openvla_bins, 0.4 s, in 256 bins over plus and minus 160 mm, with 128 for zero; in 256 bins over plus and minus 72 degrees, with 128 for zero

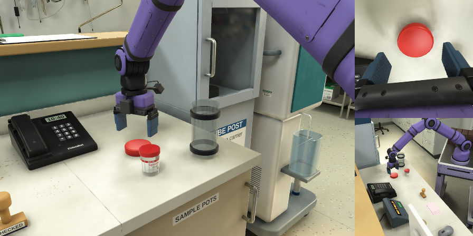R -115 28 827, 1 94 35, 89 15 -43, 94. Camera 1287, -1 -94 -35

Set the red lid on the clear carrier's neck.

130 155 135 128 128 128 255
